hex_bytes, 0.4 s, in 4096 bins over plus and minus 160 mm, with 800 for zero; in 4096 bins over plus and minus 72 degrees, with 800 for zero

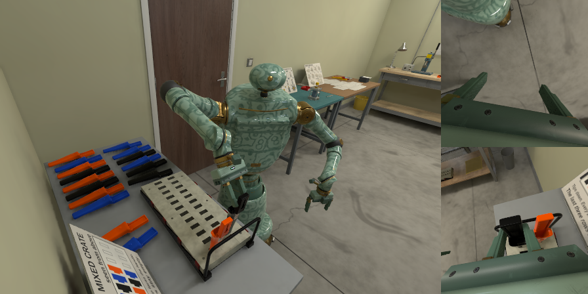R 90 499 538, 39 79 -47, -77 0 -64, 35. L 590 888 915, 0 100 0, 99 0 16, 110. Base. Camera 1515, 3 49 87, 100 -6 0

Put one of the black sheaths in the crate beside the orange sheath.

7AF7FD9177FC7FF806BAE800800800800800800000800800800
